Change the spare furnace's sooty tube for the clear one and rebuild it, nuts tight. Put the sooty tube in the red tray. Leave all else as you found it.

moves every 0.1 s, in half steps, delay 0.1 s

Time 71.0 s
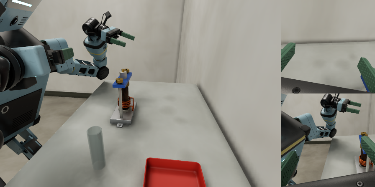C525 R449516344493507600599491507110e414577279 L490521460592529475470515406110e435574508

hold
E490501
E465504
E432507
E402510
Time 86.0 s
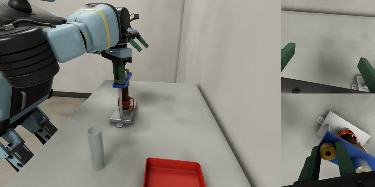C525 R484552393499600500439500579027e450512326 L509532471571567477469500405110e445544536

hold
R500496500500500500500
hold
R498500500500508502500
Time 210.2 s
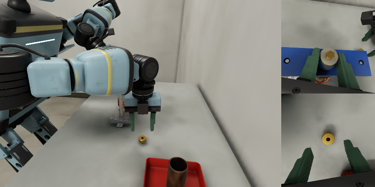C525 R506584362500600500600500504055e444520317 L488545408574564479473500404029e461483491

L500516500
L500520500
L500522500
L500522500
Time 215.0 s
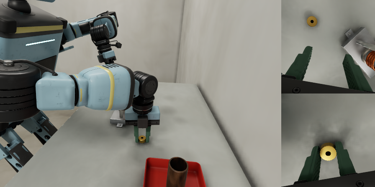C525 R506597362500600500600500504026e444527318 L469566449521598495553484417055e454499528

R500464500 L535572544505468524500
R500454500 L535558528504476516500
R500456500 L526538517503486510500
R500472500 L513518509500494504500e502502498
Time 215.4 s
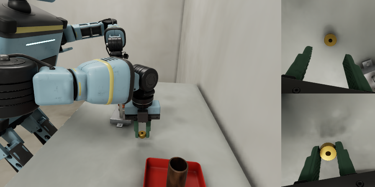C525 R506590362500600500600500504026e444524317 L475581460502600500574498433055e453508532

L504506504
L502500500500500500500
L500500500
R500498500500498500500
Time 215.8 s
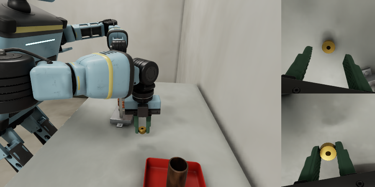C525 R506587362500600500600500504026e444522317 L476583461500600500576500435055e453509532

R495486507500488500500
R489470513500474500500
R483448524500452500500
R478432533500432500500
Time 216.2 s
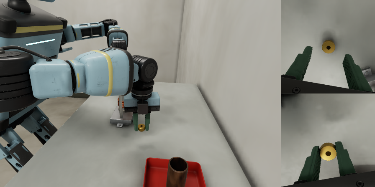C525 R505584364500600500599500513026e444521317 L476583461500600500576500435055e453509532

R474422537500424500500e500456504
R472418537500422500500
R472418537500420500500
R470422540498420500500
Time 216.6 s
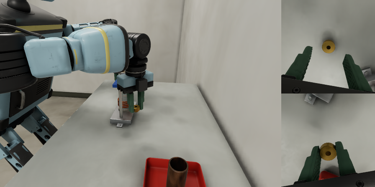C525 R500567371501600500578499563026e444512317 L476583461500600500576500435055e453508531

R472418539498420500500
R472422537500420500500
R472440537500420500500
R472460537500420500500
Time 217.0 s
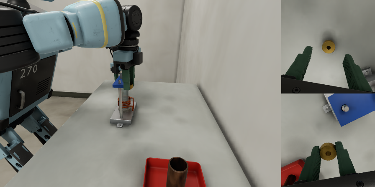C525 R493550380501600500527500596026e444505320 L476583461500600500576500435055e453508531

R472480539500420500500e506490515
R474494537500422500500e506496513
R476502535500428500500e508502515
R479506531500438500500e508504515
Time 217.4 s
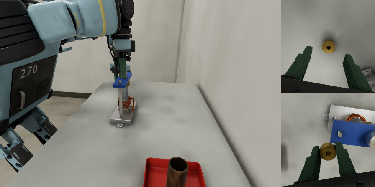C525 R488544388501600500468500595026e446502324 L476583461500600500576500435055e453509531

R486510520500458500500
R493508509500478500500
R496506504500490500500
hold
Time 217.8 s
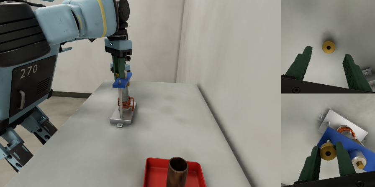C525 R484546393500600501439500579026e447503326 L476583461500600500576500435055e453508532

R500500500
hold
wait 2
R500504500500496500500
R500508500500492500500
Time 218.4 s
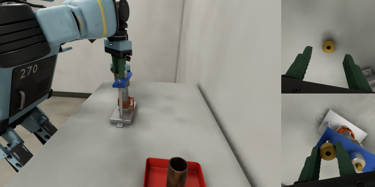C525 R484546393500600501437500578026e447504326 L476583461500600500576500435055e453508531

R500514500500488500500
R500518500500490500500
R500520500500494500500
R500516500
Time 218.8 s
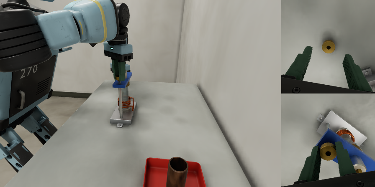C525 R484550393500600501432500573026e447506325 L476583461500600500576500435055e453508531

R500512500
R500508500
hold
hold
R500510500500546502500
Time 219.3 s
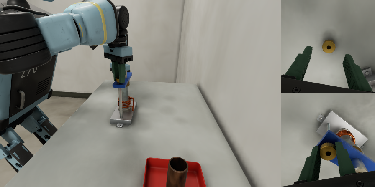C525 R484551393501600501431500573026e447506325 L476583461500600500576500435055e453508531

R500510500500592502500
R500510500500610502500
R500510500500612502500e498492498
R500510500500612502500e498490498
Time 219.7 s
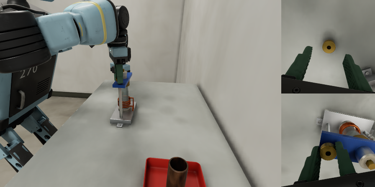C525 R484551393501600500478500598026e447506325 L476583461500600500576500435055e453509531

R500510500502612502500e498494496
R500510498502614502500
R500510498500612502500
R500510498500612502500
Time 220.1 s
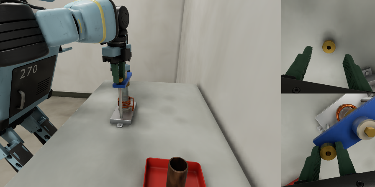C525 R484551393501600500558500582026e447503325 L476583461500600500576500435055e453509532

R500510498500612500500
R500510498500614502500
R500510498500614502500e498490500
R500510498500612502500e498486502
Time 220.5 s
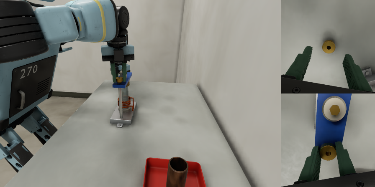C525 R484551393501600500599500513026e446502326 L476583461500600500576500435055e453509532

R500510498500612502500
R500510498500612502500
R498508498500612502500
R498508498500614502500
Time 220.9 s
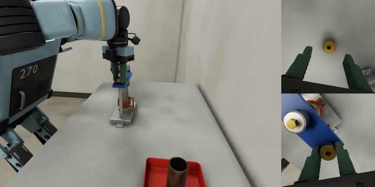C525 R484551393500600500576500435026e446499326 L476583461500600500576500435055e453509532

R498508498500614502500
R498508498500612502500e498486504
R498508498500612502500e496482502
R498508500500612502500
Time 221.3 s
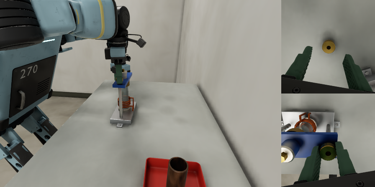C525 R484551393500600500503500400026e445496326 L476583461500600500576500435055e453509532

R498508500502610502500
R498508500502612502500
R498508500502614502500
R498508500500612502500
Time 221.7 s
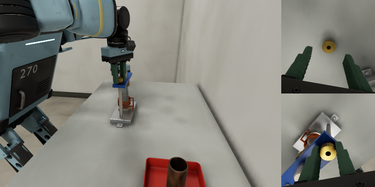C525 R484551393500600500428500430026e444493326 L476583461500600500576500435055e453509531

R498508500500604502500
R498508500502566502500e496486502
R498508500500524502500e498494502
hold
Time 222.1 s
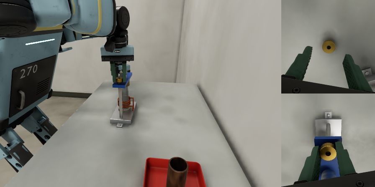C525 R484551393500600501400500492026e443490327 L476583461500600500576500435055e453508531

L500500500
R500508500500500502512
hold
hold
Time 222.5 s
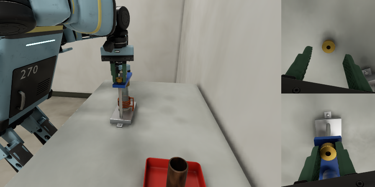C525 R484551393500600501400500494026e443490327 L476583461500600500576500435055e453509532

hold
hold
hold
hold
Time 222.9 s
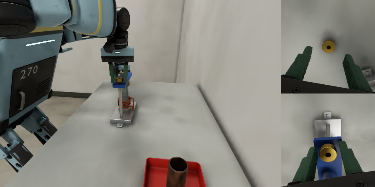C525 R484552393500600501400500494038e444490327 L476583461500600500576500435055e453509532

hold
R498500500500494500500
R500500500500456500500
R500500500500414500500
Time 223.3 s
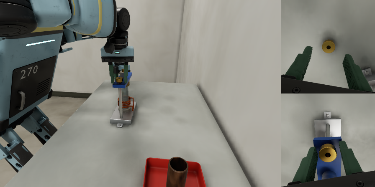C525 R484552393499600500401500487038e444490327 L476583461500600500576500435055e453509532

R500500500500396498500
R500500500500394498500e504512498
R500500500500392500500
R500500500500392500500
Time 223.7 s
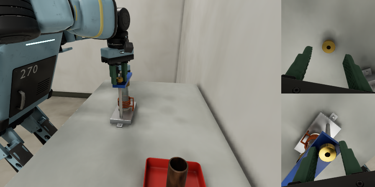C525 R484552393500600500438500422038e445494326 L476583461500600500576500435055e453509532

R500504500500392500500
R500498500500392498500
R500498500500392498500e502504502
R500500500500392500500
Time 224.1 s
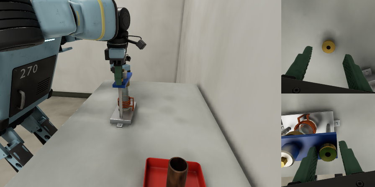C525 R484552393499600500514500401038e446497326 L476583461500600500576500435055e453508531

R500500500500392500500
R500500500500392498500
R500500500500392498500
R500500500500392500500
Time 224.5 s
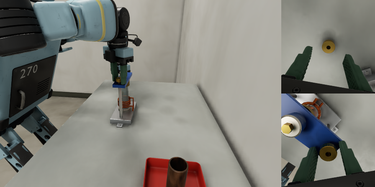C525 R484552393500600500582500442038e446500326 L476583461500600500576500435055e453508531

R500500500500392500500e502508500
R500500500500392500500
R500498498500392500500
R500498498500392498500
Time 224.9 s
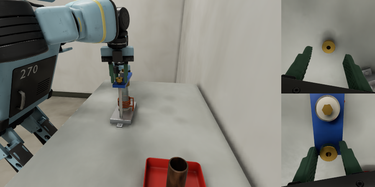C525 R484552393500600500598500520038e446502325 L476583461500600500576500435055e453509532

R502500500500394498500e500506498
R500502500500394500500
R500500502500392500500
R500500500498392500500
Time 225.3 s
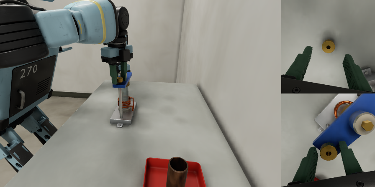C525 R484552393501600500553499585038e447504325 L476583461500600500576500435055e453508531

R500498500498392498500e502502504
R500500500500392498500
R500500500500392500500
R500500500500400500500
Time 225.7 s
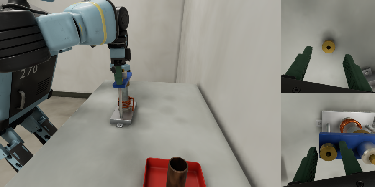C525 R484552393501600500475500597038e447506325 L476583461500600500576500435055e453509531

R500500500500436500500
hold
hold
R500500500500500500462
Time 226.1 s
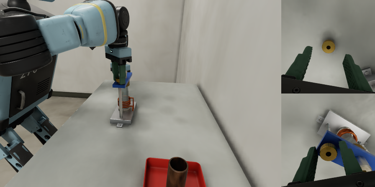C525 R484551393500600501440500580038e447507325 L476583461500600500576500435055e453509531

hold
hold
hold
R500500500500508500500
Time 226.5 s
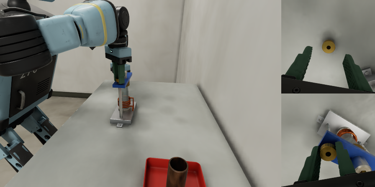C525 R484551393500600501440500580026e447507325 L476583461500600500576500435055e453509531

R500500500500548500500
R500500500500588500500e498486500
R500500500500606502500
R502500500500610502500
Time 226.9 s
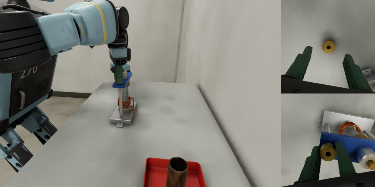C525 R484551393501600500480500598026e447506325 L476583461500600500576500435055e453509531

R502500500500610500500
R502500498500610500500
R502500498500610500500
R500500498500612500500e498488500
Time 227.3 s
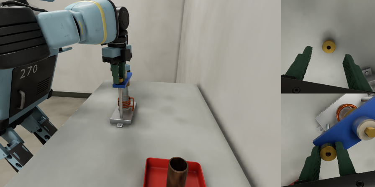C525 R484552393501600500559500581026e447504325 L476583461500600500576500435055e453509531

R500500498500612500500
R500500498500612500500
R500500498500610500500
R500500498502610500500e496486496
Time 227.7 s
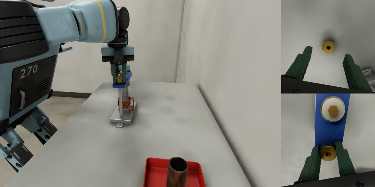C525 R484552393500600499599500510026e447502326 L476583461500600500576500435055e453508531

R500500498502612500500
R500500498500610502500
R498500498500610502500
R498500498500610502500
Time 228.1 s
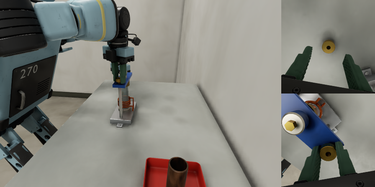C525 R484552393500600499574500433026e446500326 L476583461500600500576500435055e453509532

R498500498500610502500e496484500
R498500498500610502500
R498500498500610502500
R498500500500610502500
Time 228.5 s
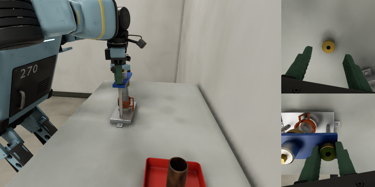C525 R484552393500600499490499400026e445496326 L476583461500600500576500435055e453508531

R498500500502610502500e496482500
R498500500502610502500
R498500500500610500500
R498500500500610500500
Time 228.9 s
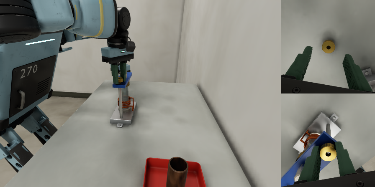C525 R484552393500600500427500432026e445494326 L476583461500600500576500435055e453508531

R498500500502610502500
R498500500502604502500
R498500502500566500500
hold
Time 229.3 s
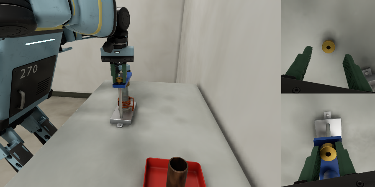C525 R484552393500600501400500502026e444491326 L476583461500600500576500435055e453508531

hold
hold
R500500502500500500512
hold
hold
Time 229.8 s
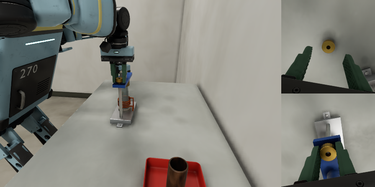C525 R484552393500600500400500507030e444490327 L476583461500600500576500435055e453508531

hold
R500500498500474500500
R500500498500430500500e502508498
R500500500500400500500
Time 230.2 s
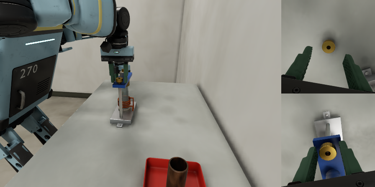C525 R484552393500600500400500499038e444490327 L476583461500600500576500435055e453508531

R500498500500392500500
R500498500500390500500
R500502500500390500500e504512500
R500502500500388498500
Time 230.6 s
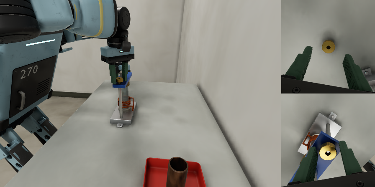C525 R484552393499600500430499429038e445494326 L476583461500600500576500435055e453509532

R500500500500388498500
R500500498500390500500
R500500500500392500500
R500502500500390498500e502508500
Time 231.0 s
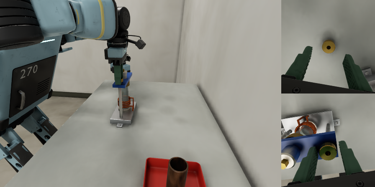C525 R484552393499600500506500400038e445497326 L476583461500600500576500435055e453509532

R500500500500388498500
R500500500500390500500
R500502500500390500500
R500500500500390500500
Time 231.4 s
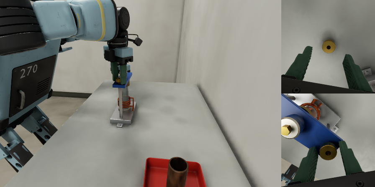C525 R484552393500600499578500438038e446500326 L476583461500600500576500435055e453508531

R500500500500390500500e502508500
R500500500500390498500
R500500500500390498500
R500498500500390500500
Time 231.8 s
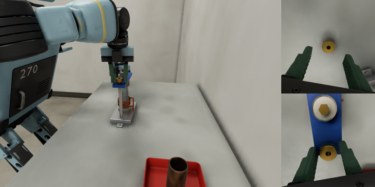C525 R484552393500600500599500516038e446502325 L476583461500600500576500435055e453509531

R500500500500390500500e500506498
R500500500500390500500
R500500500500390498500
R500502500500390500500
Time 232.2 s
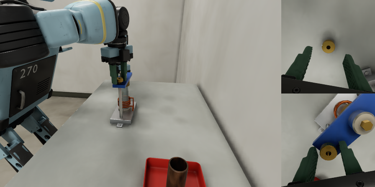C525 R484552393501600500555500584038e447504325 L476583461500600500576500435055e453508531

R502500500498388500500
R502500500500388498500e502502504
R500500500500390498500
R498500500500414500500
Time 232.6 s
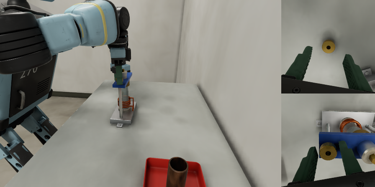C525 R484552393501600501475500597038e447506325 L476583461500600500576500435055e453508531

R498500500500458500500
R500500500500490500500
hold
R500500500500500500462
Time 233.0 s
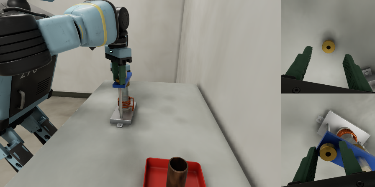C525 R484552393500600501440500580038e447507325 L476583461500600500576500435055e453508531

hold
hold
hold
R500500500500526500500
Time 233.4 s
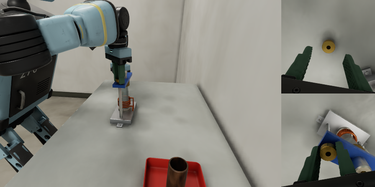C525 R484552393500600501439500580027e447507325 L476583461500600500576500435055e453508531

R500500500500570500500
R500500500500600500500
R500500500500608502500e498486500
R500500500500612502500
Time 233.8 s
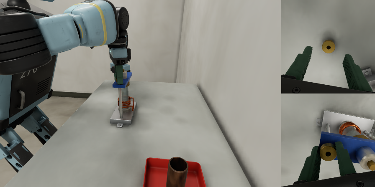C525 R484552393501600500479500598027e447507325 L476583461500600500576500435055e453508531

R500500500500610500500
R500500498500610500500
R500500498500610502500
R500500498500612502500
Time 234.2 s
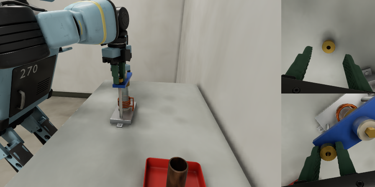C525 R484552393501600500558500581027e447504325 L476583461500600500576500435055e453508531

R500500498500612500500
R500500498500610500500e498488500
R500500498500610500500
R500500498500610500500
